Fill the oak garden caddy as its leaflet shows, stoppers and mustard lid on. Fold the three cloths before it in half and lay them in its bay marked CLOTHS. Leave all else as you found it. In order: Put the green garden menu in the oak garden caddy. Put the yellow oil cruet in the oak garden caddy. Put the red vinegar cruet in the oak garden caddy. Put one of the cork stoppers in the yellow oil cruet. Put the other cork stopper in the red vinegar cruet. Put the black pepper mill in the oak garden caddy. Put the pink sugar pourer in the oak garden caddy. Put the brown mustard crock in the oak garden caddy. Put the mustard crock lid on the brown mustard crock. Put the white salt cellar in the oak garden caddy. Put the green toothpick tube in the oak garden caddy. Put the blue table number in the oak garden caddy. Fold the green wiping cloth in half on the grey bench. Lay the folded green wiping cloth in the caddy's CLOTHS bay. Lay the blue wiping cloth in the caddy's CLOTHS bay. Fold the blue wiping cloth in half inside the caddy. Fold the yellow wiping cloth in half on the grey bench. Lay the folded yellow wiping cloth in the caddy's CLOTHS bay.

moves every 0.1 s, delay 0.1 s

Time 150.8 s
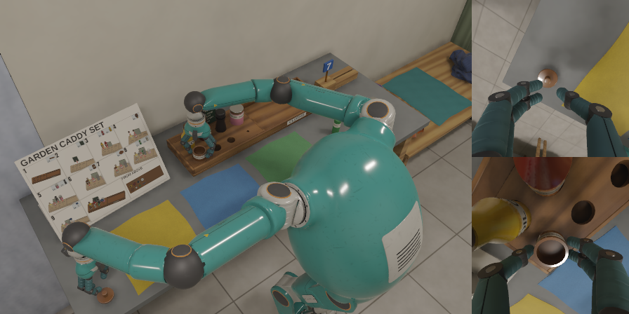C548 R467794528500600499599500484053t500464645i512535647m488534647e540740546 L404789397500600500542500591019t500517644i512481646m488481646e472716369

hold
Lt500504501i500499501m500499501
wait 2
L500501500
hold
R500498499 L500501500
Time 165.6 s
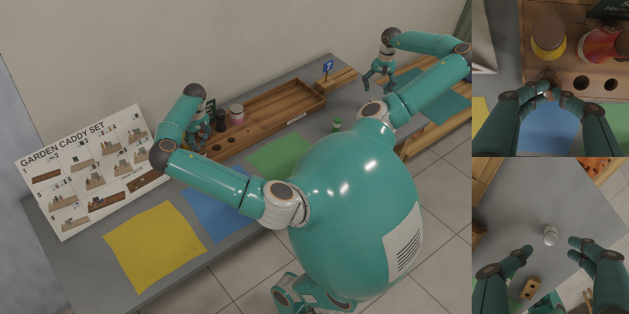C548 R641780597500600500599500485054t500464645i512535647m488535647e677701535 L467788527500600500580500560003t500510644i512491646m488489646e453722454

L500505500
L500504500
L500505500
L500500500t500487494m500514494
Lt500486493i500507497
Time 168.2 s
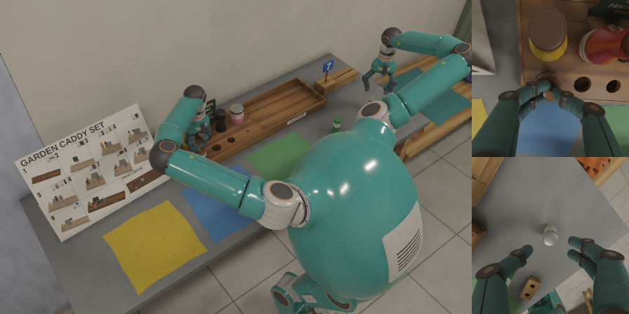C548 R641780597500600500599500485054t500464645i512535647m488535647e677701535 L467790528500600500580500560002t500510644i512492645m488489645e453723455

Rt500502500i500499500m500499500 L500501499t500491496i500506498m500508497
R500501500t500508499i500494499m500494499 Lt500501500i500501500m500501500
Rt500502500i500498500m500498500 Lt500501500i500499500m500498500
Rt500509498i500492499m500492499 Lt500502500i500497500m500497500
Rt500500501i500499500m500499500 Lt500503500i500496500m500496500
Rt500506500i500496500m500496500 Lt500509500i500490500m500491500
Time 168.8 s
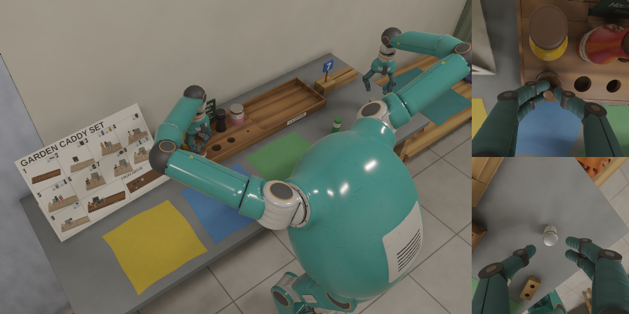C548 R641780597500600500599500485041t500471645i512529646m488529646e677701535 L467790527500600500580500560007t500513644i512490645m488486646e453723454

Rt500497501i500502501m500502501 Lt500520501i500478501m500481501
Lt500531500i500472501m500469500
Lt500527499i500479501m500469499
Rm500501500 L500502500t500512500i500484500m500474498
Lt500500501i500494500m500496500
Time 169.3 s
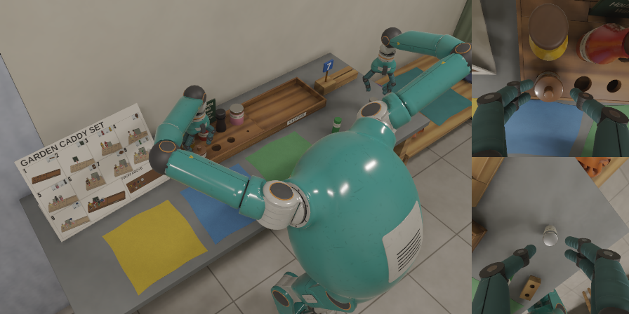C548 R641780597500600500599500485045t500469645i512531647m488531647e677701535 L467790527500600500580500560069t500544644i512462646m488453645e453723454

Li500499500m500507501
Lm500511502
Lt500498500i500502500m500508501
hold
hold
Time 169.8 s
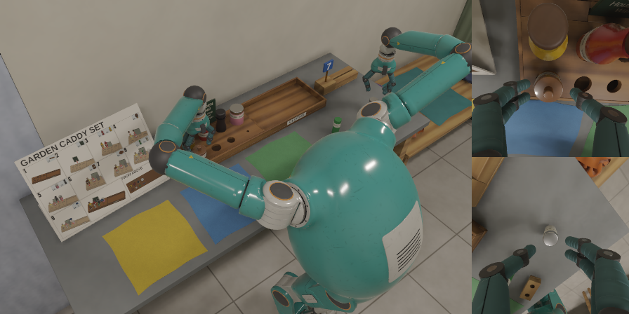C548 R641780597500600500599500485045t500468645i512531647m488531647e677701535 L468790527500600500580500560061t500539646i512461646m488461647e453723454

R500501500
R500502500
R500503500 L500498500
R499504499 L500494500
R499506499 L500486500
R500507499 L501478499
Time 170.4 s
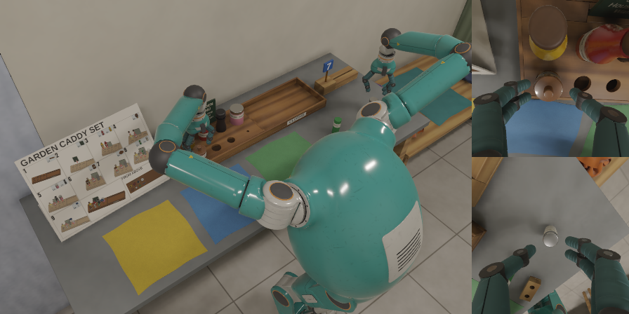C548 R641781597500600501599500485045t500468645i512531647m488531647e676701536 L468788527500600500580500560060t500539646i512462646m488462647e453722454

R500507500 L501473492500501500500
R500507500 L500470482500503500500
R500508499 L499474470500506500500
R500509499 L499482460500508500500
R499511499 L497489453499509500500
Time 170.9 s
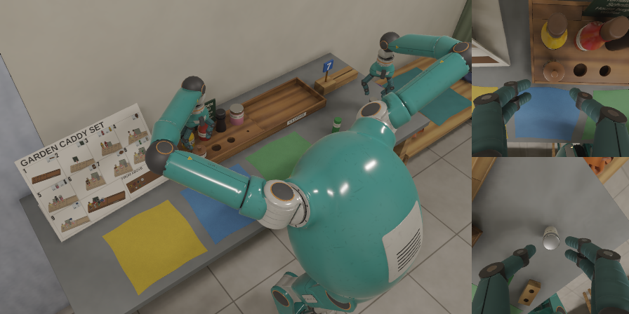C548 R641786597500600500599500485045t500468645i512531647m488531647e676701537 L468774518500600501584500555060t500539646i512462646m488462647e451715442

R499512499 L495491452499509500500
R499511500 L493492453500510500500e498492452
R500510500 L490493454500512500500
R500510500 L487494454499514499500
R500509500 L484496454499514500500
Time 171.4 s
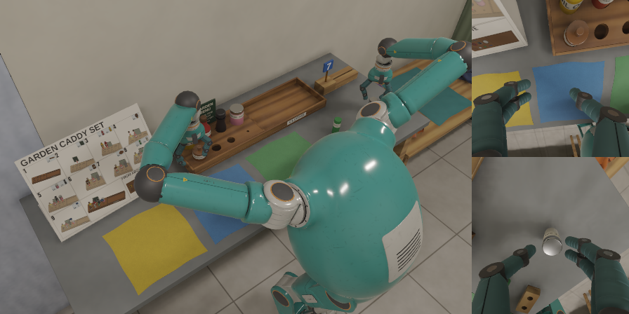C548 R640791597500600500599500485045t500468645i512531647m488531647e675702539 L464769493500600501593500537060t500539646i512462646m488462647e450713416

R500508500 L483496455499514500500
R501507500 L482496455499514500500
R500507500499500500500 L482497456499514500500
R500505500 L482497457500513500500
R500504500 L484497461500512500500
